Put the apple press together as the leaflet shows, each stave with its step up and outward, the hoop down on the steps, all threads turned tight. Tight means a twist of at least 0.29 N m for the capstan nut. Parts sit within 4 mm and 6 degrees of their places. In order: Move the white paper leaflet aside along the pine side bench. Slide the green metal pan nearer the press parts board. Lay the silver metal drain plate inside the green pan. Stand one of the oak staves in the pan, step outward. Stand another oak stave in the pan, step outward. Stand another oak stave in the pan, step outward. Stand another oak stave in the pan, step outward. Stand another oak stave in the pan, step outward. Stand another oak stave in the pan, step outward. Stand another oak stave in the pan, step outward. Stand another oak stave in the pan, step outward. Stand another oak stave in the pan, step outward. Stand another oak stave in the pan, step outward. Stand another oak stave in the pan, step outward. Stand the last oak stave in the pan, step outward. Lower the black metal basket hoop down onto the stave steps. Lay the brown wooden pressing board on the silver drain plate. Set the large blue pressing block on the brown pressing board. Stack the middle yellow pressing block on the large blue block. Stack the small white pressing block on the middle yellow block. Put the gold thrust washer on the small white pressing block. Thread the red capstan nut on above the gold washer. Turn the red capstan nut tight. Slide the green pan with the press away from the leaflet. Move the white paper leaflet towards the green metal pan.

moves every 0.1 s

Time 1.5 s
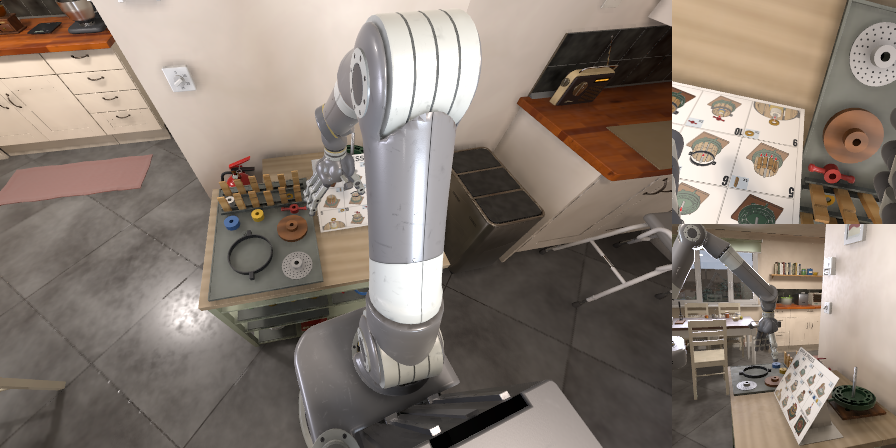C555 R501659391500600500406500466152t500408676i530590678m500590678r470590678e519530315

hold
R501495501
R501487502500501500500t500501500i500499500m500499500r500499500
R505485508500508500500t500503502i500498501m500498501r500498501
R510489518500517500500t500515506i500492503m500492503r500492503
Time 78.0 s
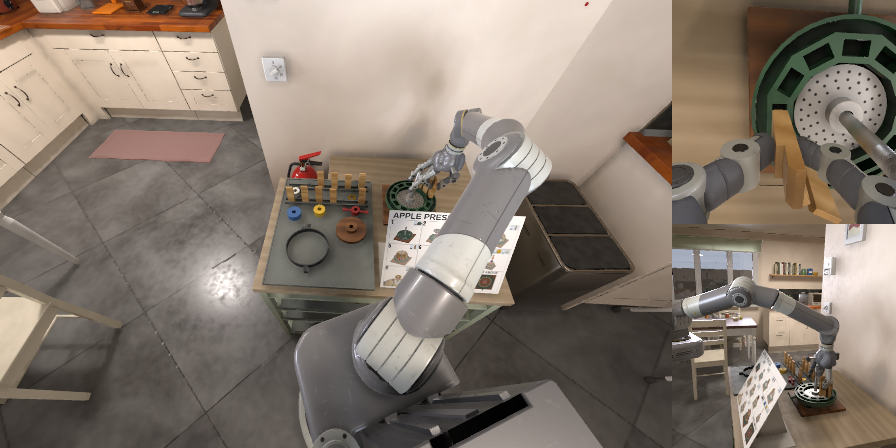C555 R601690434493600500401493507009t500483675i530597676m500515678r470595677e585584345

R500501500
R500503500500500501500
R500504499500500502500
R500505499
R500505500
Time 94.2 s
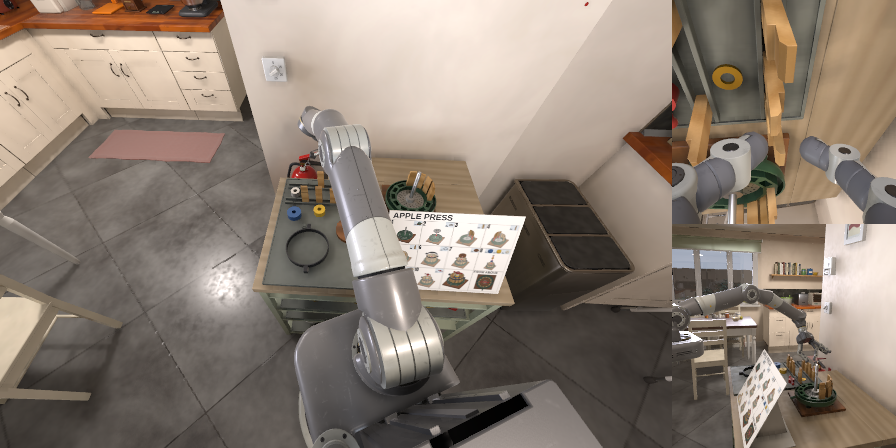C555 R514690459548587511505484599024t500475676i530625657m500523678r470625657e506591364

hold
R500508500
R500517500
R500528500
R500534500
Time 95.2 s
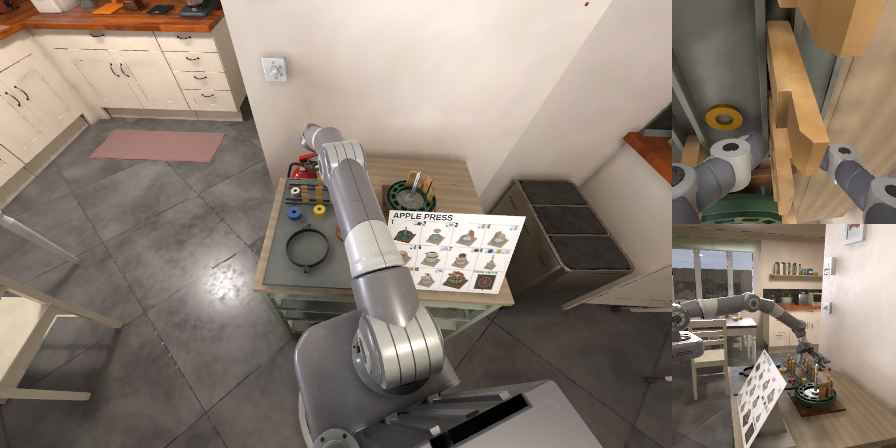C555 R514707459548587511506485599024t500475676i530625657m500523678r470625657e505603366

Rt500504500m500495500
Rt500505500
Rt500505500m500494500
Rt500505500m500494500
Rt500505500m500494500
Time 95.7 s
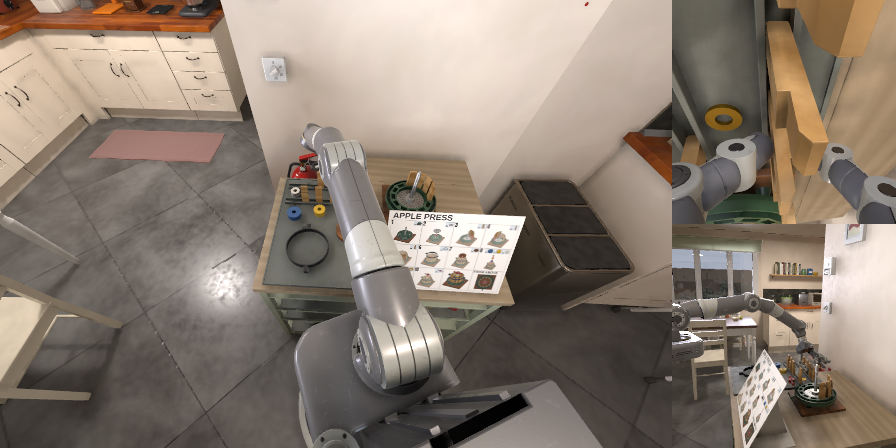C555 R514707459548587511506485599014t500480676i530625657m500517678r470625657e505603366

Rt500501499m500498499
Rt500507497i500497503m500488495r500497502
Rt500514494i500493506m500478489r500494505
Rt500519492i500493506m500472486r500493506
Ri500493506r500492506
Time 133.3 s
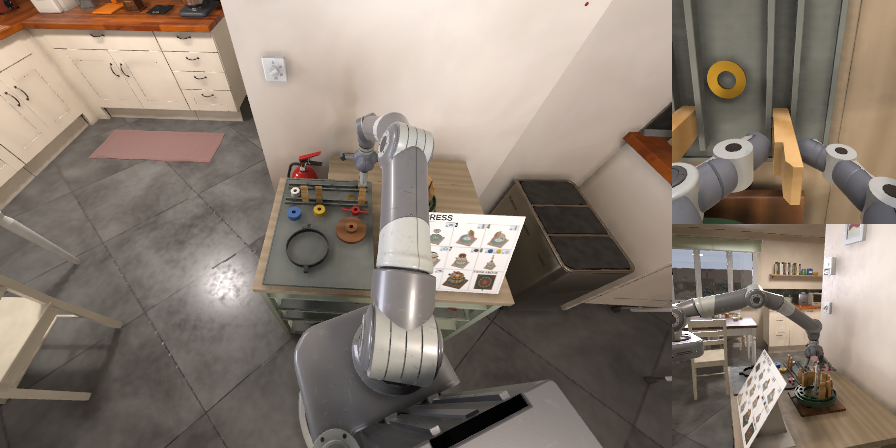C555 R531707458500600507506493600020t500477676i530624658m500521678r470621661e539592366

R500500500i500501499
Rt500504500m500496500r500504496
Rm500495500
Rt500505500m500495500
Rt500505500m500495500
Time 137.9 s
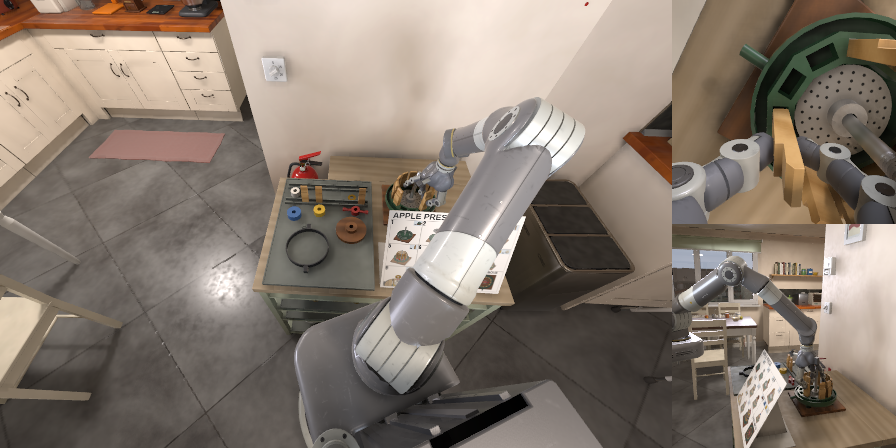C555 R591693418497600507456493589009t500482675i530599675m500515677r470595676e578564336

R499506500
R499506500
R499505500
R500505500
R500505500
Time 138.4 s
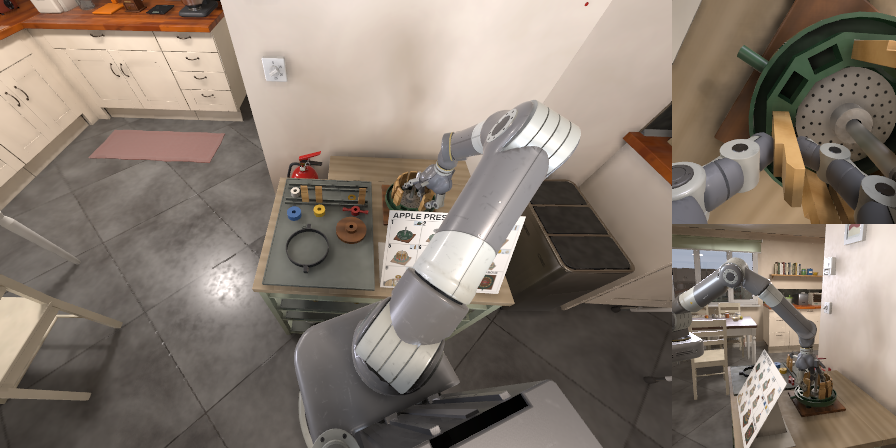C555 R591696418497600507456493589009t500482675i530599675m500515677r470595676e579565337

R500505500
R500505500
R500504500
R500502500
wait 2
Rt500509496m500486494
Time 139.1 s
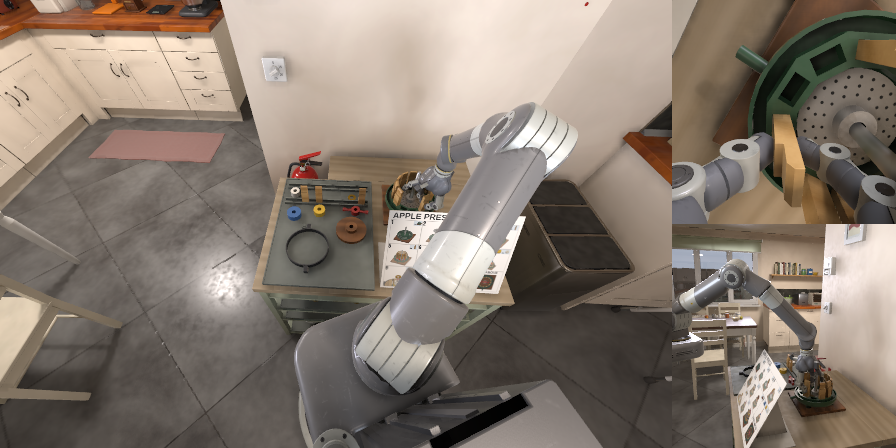C555 R591698418497600507456493589009t500482675i530599675m500515677r470595676e579567338

Rt500500499m500499500
Rt500498500m500501500
Rt500497500m500502500
Rt500497500m500503500
Rt500497500
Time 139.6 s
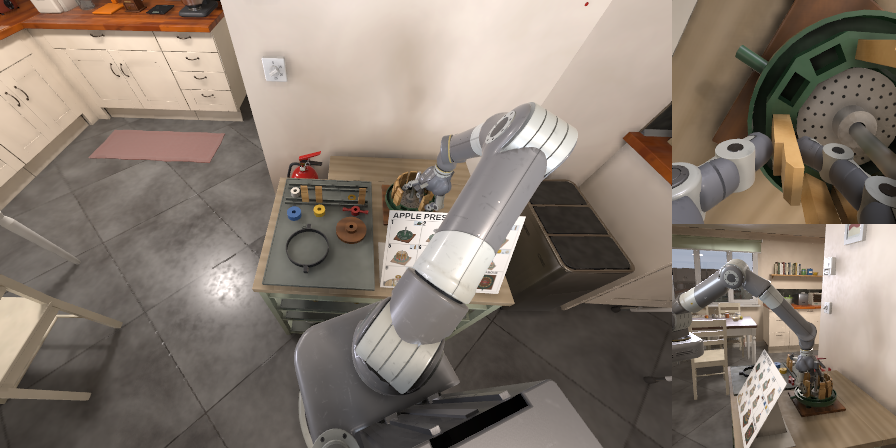C555 R591698418497600507456493589017t500478675i530599675m500519678r470595676e579567338

Rm500502500
Ri500512492m500503500r500514493
Ri500519488r500517491
Rt500499500i500519487r500517490
R499496500i500514490r500516489
R499487500r500513490
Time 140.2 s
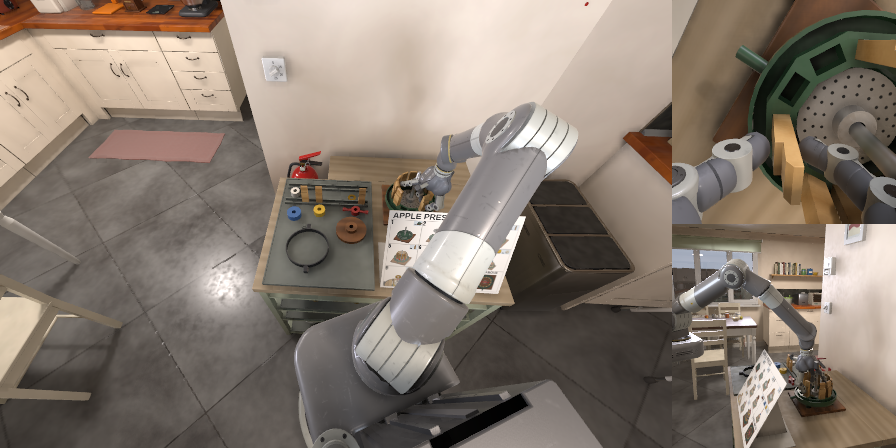C555 R591697418497600507456493589022t500477675i530617664m500522678r470614666e579566338

R500471500i500508493r500510492
R500453499i500505496
R492443502499502501500i500504496r500503497
R479442506499505501500
R462457511499509500500t500499500m500501500
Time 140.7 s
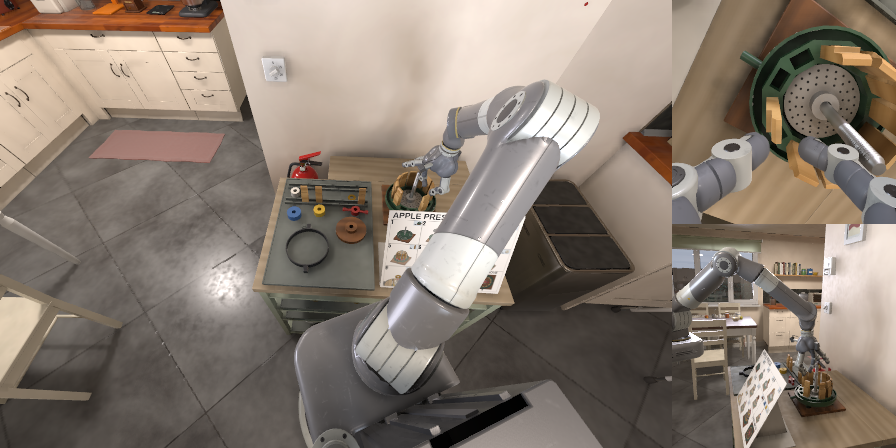C555 R587673419496600507459492591022t500476675i530624658m500522678r470624657e572554331

R446479516499513500500
R437500519500515500500
R436513519500516500500e471503520
R438523517500515500500e473510524
R442531516500514500500e472516526
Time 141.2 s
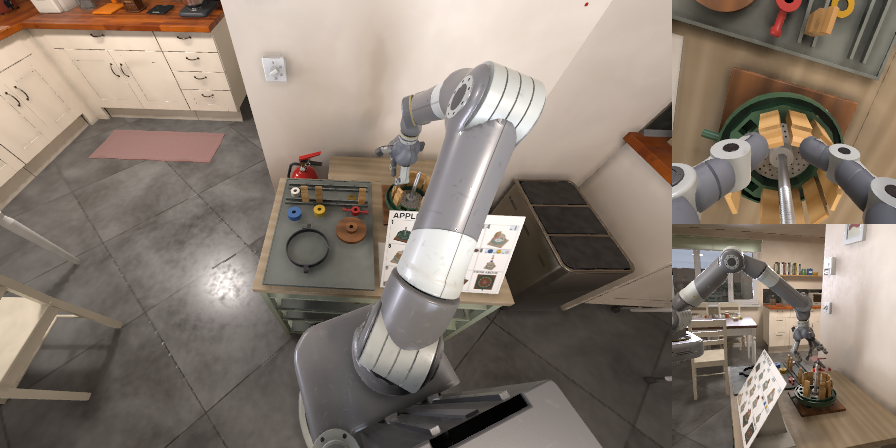C555 R555673429498600507485493599024t500475675i530625657m500523678r470624657e556552340

R446535516500513500500t500499500m500501500e472519527
R450534515500512500500e472520525
R460528511501509500500e477517519
R474519507501506500500e484512512
R486509504501504500500e492506506
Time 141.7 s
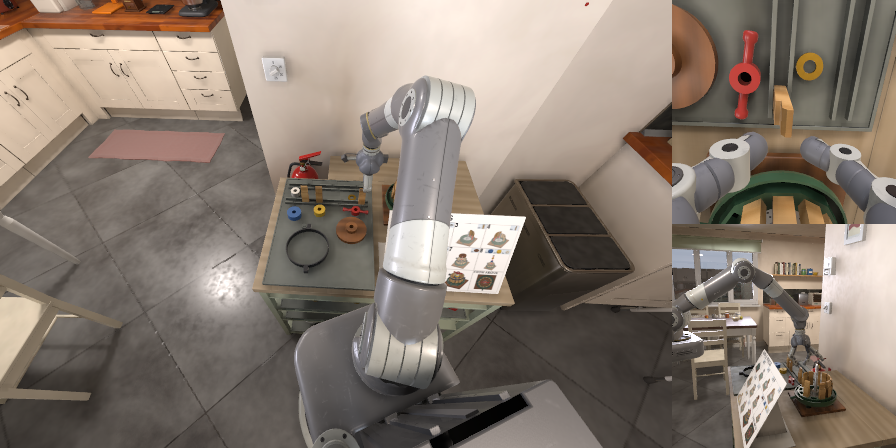C555 R531689435500600506505494600025t500475675i530625657m500523678r470624657e542562352

hold
R499500500
hold
hold
R501508500
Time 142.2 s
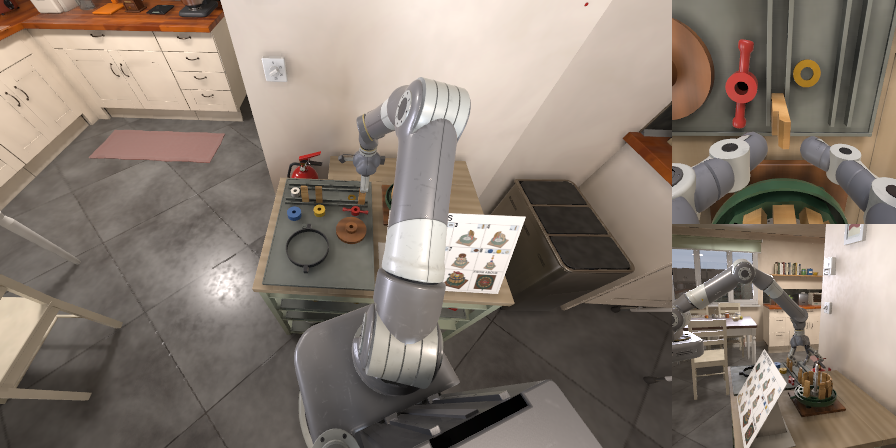C555 R529690436500600507507493600025t500475675i530625657m500523678r470624657e542563352

R501517500m500499500
R500528500t500503499i500498502m500494498r500498502
R499534500t500499500i500501500m500499500r500501500
R500530500500499500500t500504499i500498502m500493498r500498502
R500521499t500500501i500500499m500502501r500501500
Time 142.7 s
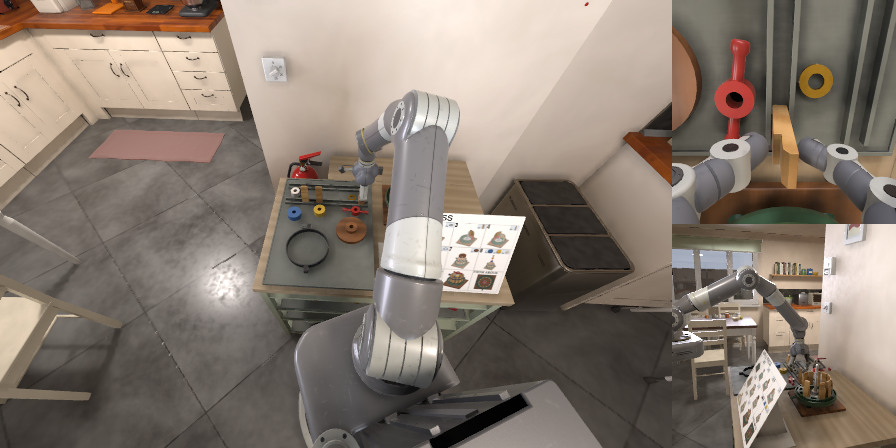C555 R530704436500600506506494600021t500475675i530625657m500520677r470625657e542571357

R500510499
Ri500504496
R500500500i500505496
Rt500504500m500496500
Rt500505500m500495500
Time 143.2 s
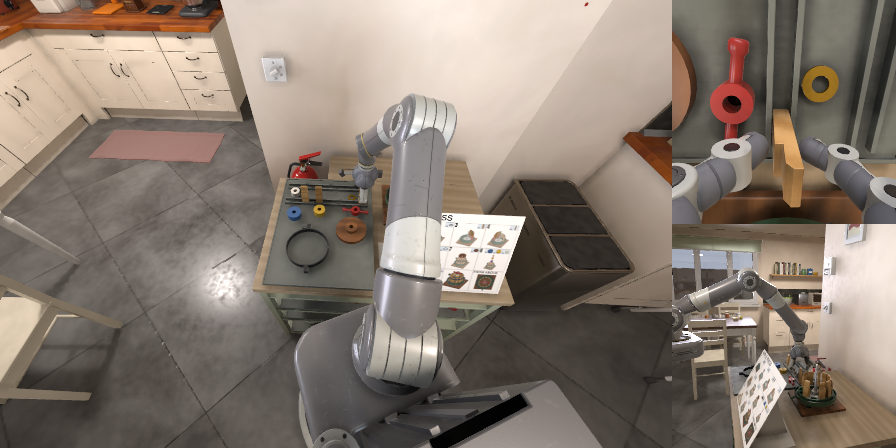C555 R529707436500600507506493600022t500476676i530623658m500521678r470623658e541572358

Rt500505500m500495500
Rt500505500m500495500
Rt500505500m500495500
Rt500503499i500499501m500494498
Rt500510496i500496503m500484493r500498502
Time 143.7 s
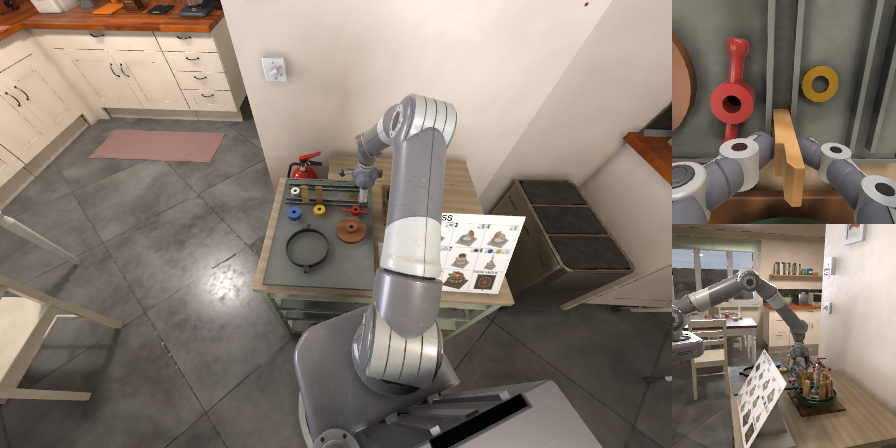C555 R530707436500600507506493600012t500481676i530625657m500516679r470623658e542572358

Rt500516492i500493506m500474487r500494505
Rt500518491i500493506m500472486r500491508
Rt500519492i500492506m500472486r500490508
Ri500492506r500492505
Ri500492506r500494504
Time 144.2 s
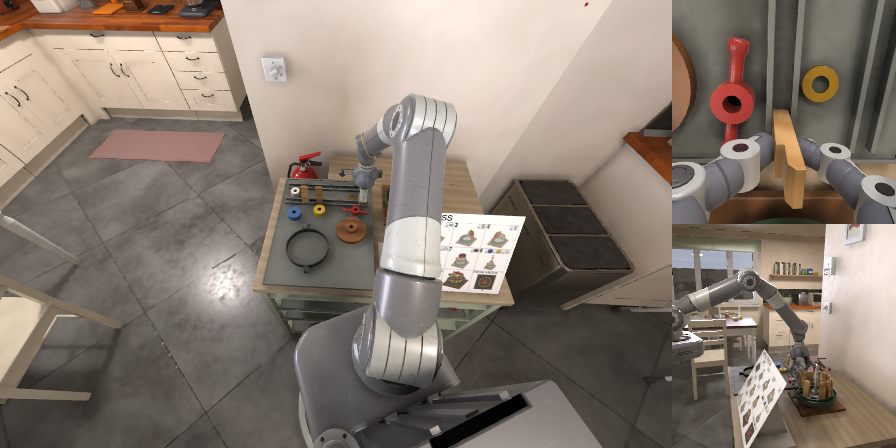C555 R530707436500600507506493600009t500483675i530613666m500515678r470610668e542572358

Ri500492505r500496503
R500499500i500492505r500493504
R500494500i500492505r500494503
R500487500i500492504r500498501
R500479500r500496502
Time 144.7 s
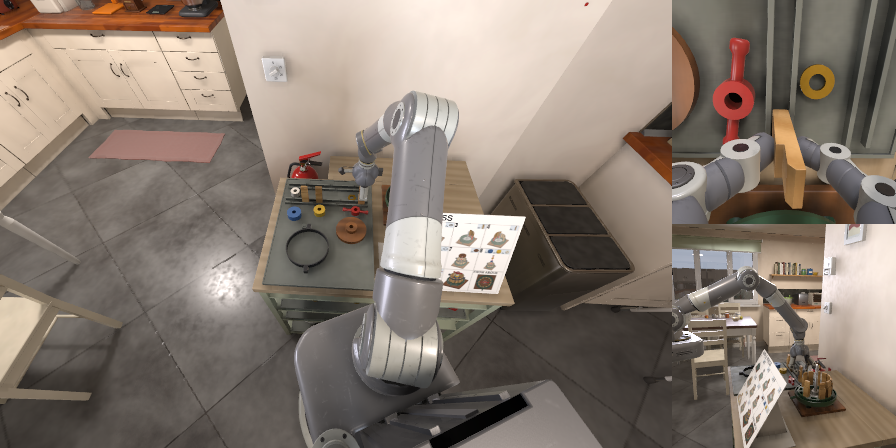C555 R529703436500600507506493600009t500483675i530601673m500515678r470604672e542571357

R502472499i500496502m500471486r500495503
R509460496i500495502r500495502
R519451493
R533450488r500498501
R543456484i500498501r500496502
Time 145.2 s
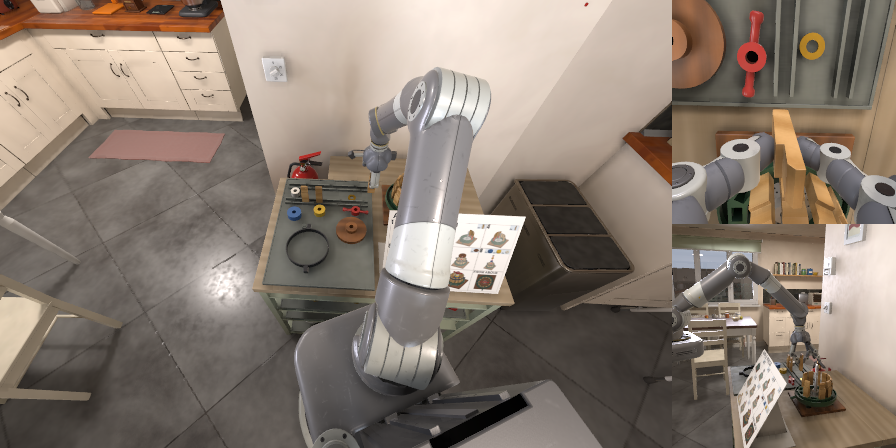C555 R540680432500600508506492600009t500483675i530595676m500515678r470599675e545557347

R551462481e525476471
R554467479500501500500
R557475478
R558486478
R555507480
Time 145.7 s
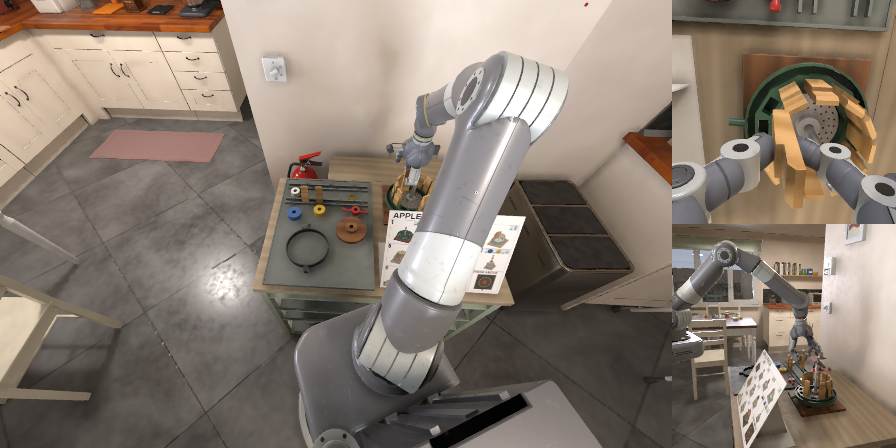C555 R570667421500600508507492599009t500483675i530595676m500515678r470595676e558546332

R548527482
R529543489
R511549496
R501540500
R499526500
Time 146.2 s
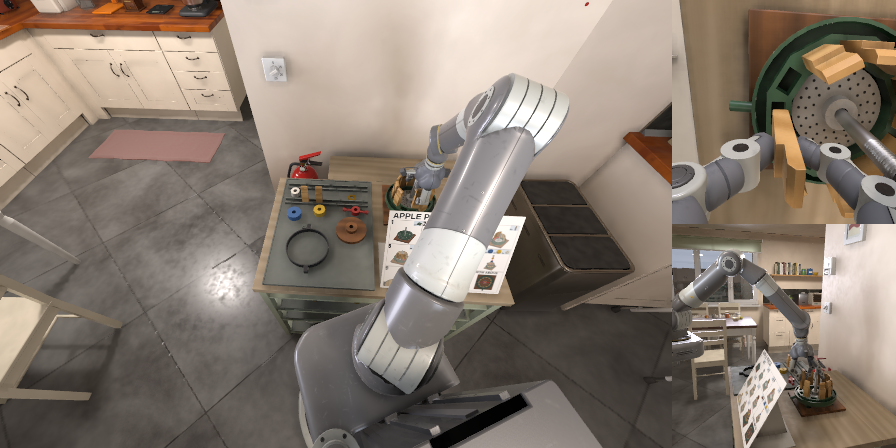C555 R581688416500600507507493600009t500483675i530595676m500515678r470595676e566555336

R499511500
hold
hold
hold
R500500500
R500502500
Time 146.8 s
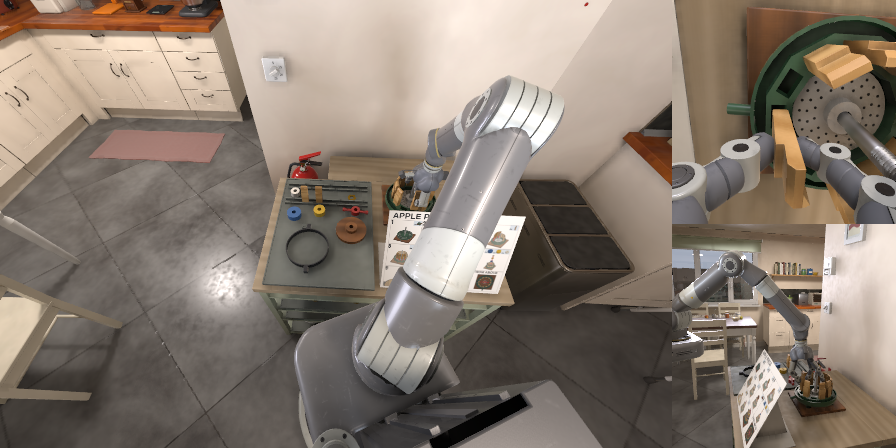C555 R581690416500600508507492599009t500483675i530595676m500515678r470595676e566556338

R500504499
R500505499501500500500
R500505499
R500505499
R500505500
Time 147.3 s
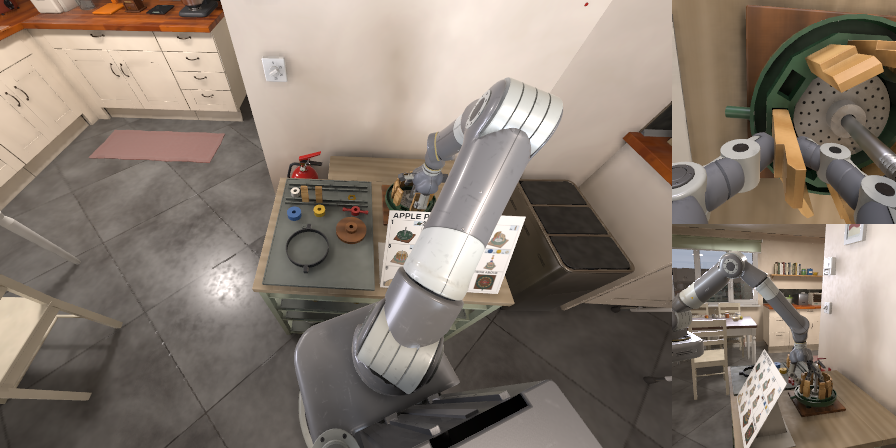C555 R581693416500600508507492599009t500483675i530595676m500515678r470595676e567557339

R500505500
R500505500
R500505500
R500506500
R500506500e505505501
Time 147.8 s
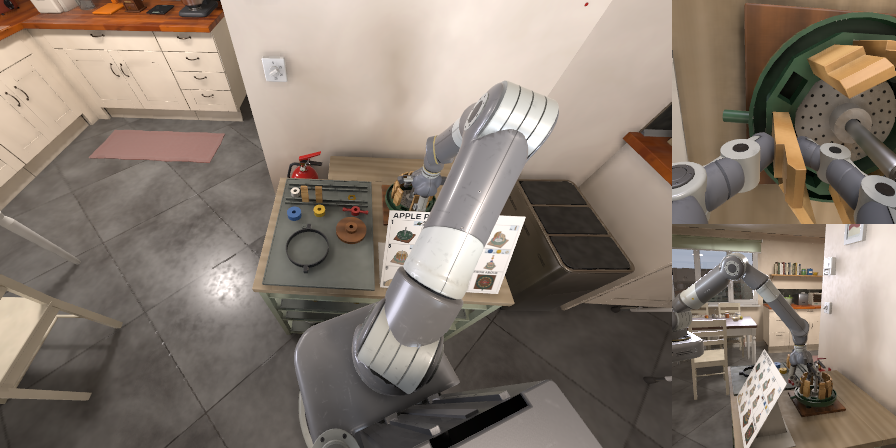C555 R581696416500600508507492599009t500483675i530595676m500515678r470595676e568559340

R500505500e505504500
R500504500e502503501
R500504500e501502502
Re500502502
hold
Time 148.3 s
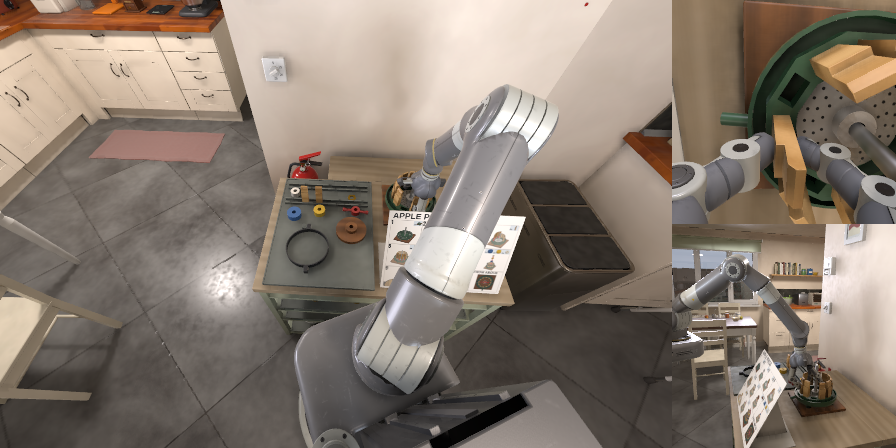C555 R581698416500600508507492599009t500483675i530595676m500515678r470595676e569560340

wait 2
Rt500513494m500478490
Rt500505498m500492497
Rt500499500m500501500
Rt500498500m500502500
Rt500497500m500503500
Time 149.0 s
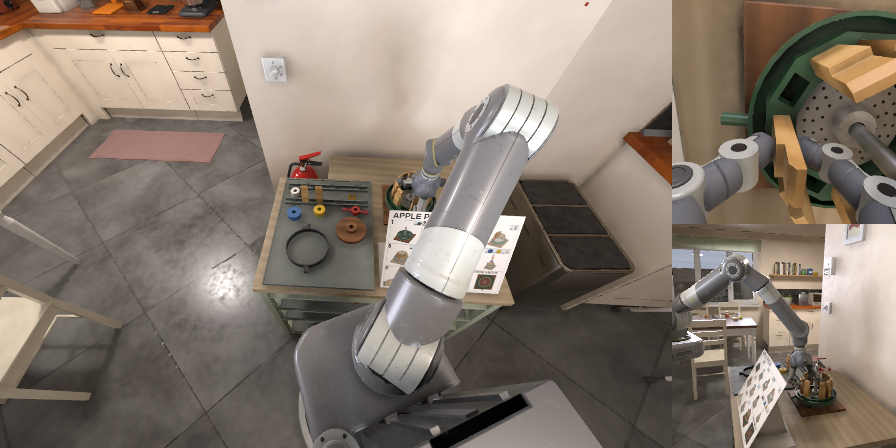C555 R581698416500600508507492599013t500481676i530595676m500518678r470595676e569560340

Rt500496500m500503500
Rm500503500
Ri500509496r500508496
Rt500498500i500517491m500502500r500517491
Ri500520488r500517490
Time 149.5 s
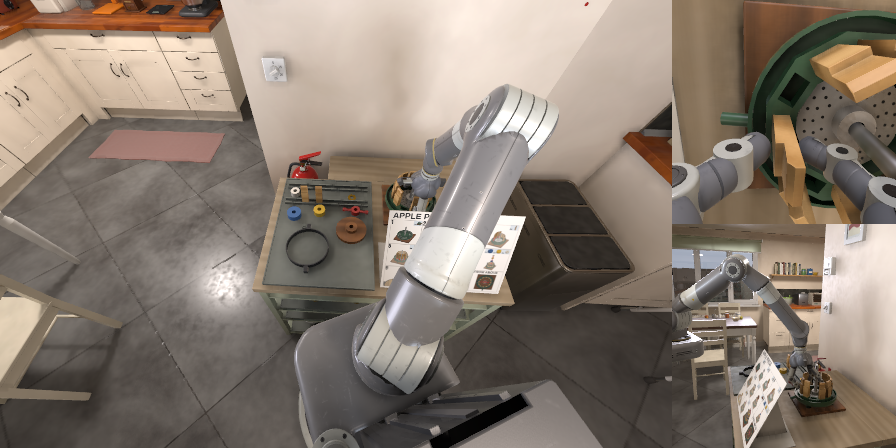C555 R581698416500600508507492599021t500477676i530602673m500521678r470602673e569560340

R499499500i500519487r500515490
R499492500i500514489r500510492
R500482500i500510492r500512491
R500466500r500509493
R498452500
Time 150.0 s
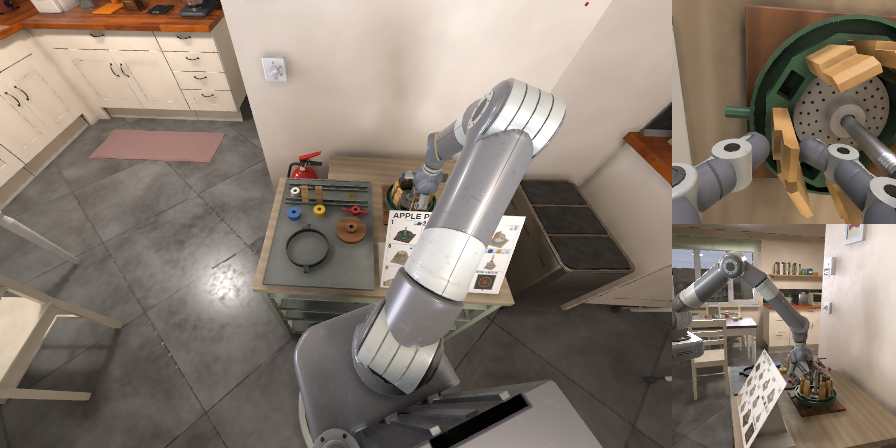C555 R581690416500600509507491599022t500476676i530623658m500522678r470622659e567556337

R492442502r500502498
R482442504i500501499
R465454508r500501499
R450471512t500499500r500504497
R441492514
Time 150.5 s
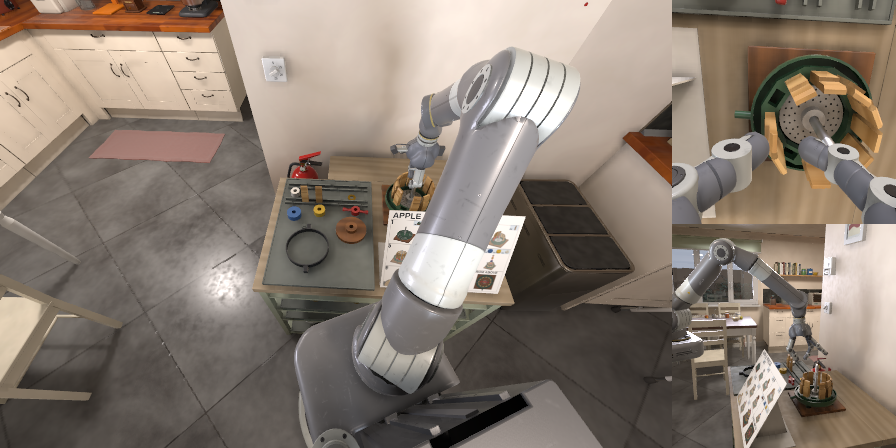C555 R567664419500600509507491599022t500476676i530625657m500522678r470622659e556543330

R439508514499500500500r500502498e480506516
R439518514
R440521514m500501500
R439521514
R440521514
